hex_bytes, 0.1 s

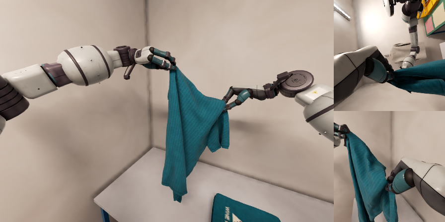R 276 118 532, -67 74 7, -31 -36 88, 0, tips 21 48 154, 29 62 155, 4 59 153. L 19 -69 522, 94 29 16, -23 25 94, 0, tips 24 -48 154, 31 -67 156, 6 -60 153. Base. Head 17 14. Camera 786, 0 25 97, 100 0 0

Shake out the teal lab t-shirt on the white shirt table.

8118787BE7D476E806FFF80080080080080080080080080081787E7F377D7FC768FFF800800800800800800800800800800800800800800
